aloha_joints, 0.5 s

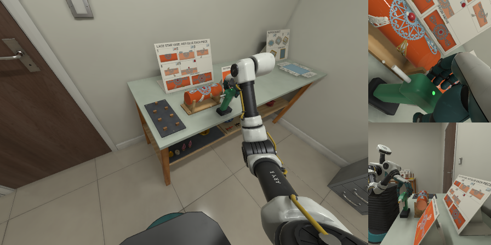R joints 55 36 94 25 -97 -18, 599 -479 146, 5 -34 -94, 99 16 0, 55, tips 15 11 124, 21 81 125, 4 81 125, -12 81 122, -27 83 109. Torso joints 193. Base. Camera 166 -34 502, 62 -27 -74, -34 -94 6
[0.957, 0.623, 1.647, 0.445, -1.697, -0.319, 0.57, 0.015, 0.011, 0.124, 0.021, 0.081, 0.125, 0.004, 0.081, 0.125, -0.012, 0.081, 0.122, -0.027, 0.083, 0.109, 0.193, 0.000, 0.000, 0.000]

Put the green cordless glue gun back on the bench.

[0.945, 0.628, 1.646, 0.450, -1.682, -0.318, 0.42, 0.015, 0.021, 0.124, 0.021, 0.074, 0.125, 0.004, 0.076, 0.125, -0.012, 0.074, 0.122, -0.027, 0.077, 0.109, 0.193, 0.000, 0.000, 0.000]
